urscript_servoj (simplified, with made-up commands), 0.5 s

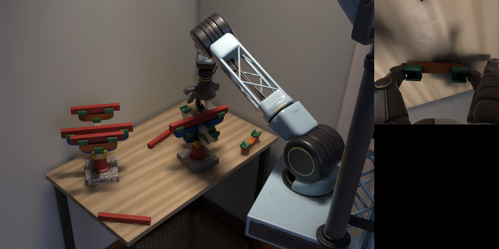R joints 20 61 -35 82 41 50 -24, 643 -512 34, 0 1 -100, 71 -70 -1, 130, tips 0 -78 176, 30 120 161, 0 76 178, -30 124 157. Torso joints 469. Camera -102 1186 1226, 36 -74 -56, -89 -45 1
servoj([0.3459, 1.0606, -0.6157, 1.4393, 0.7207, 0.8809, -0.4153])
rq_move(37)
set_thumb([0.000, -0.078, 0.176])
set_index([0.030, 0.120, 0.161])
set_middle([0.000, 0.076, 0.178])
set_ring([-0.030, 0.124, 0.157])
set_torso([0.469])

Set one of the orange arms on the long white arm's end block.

servoj([0.3259, 1.0186, -0.6471, 1.4493, 0.7084, 0.9211, -0.4081])
rq_move(67)
set_thumb([0.000, -0.051, 0.179])
set_index([0.030, 0.110, 0.169])
set_middle([0.000, 0.035, 0.179])
set_ring([-0.030, 0.111, 0.167])
